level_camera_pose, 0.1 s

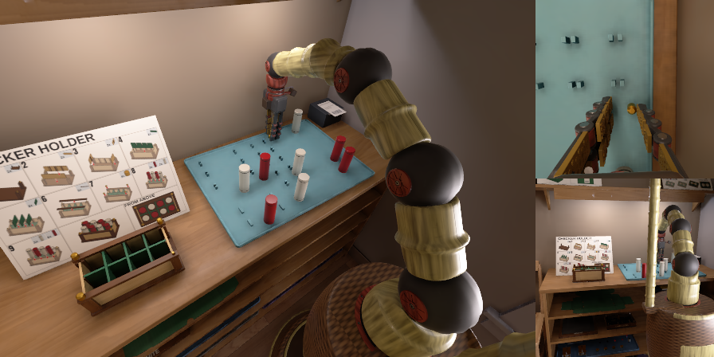R 59 619 867, 0 100 0, -55 0 83, 34. Base. Camera 1458, 5 72 69, 100 -7 0
R515655467500600500445500583034 B500500500

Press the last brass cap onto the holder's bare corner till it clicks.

R514655468500600500445500583026
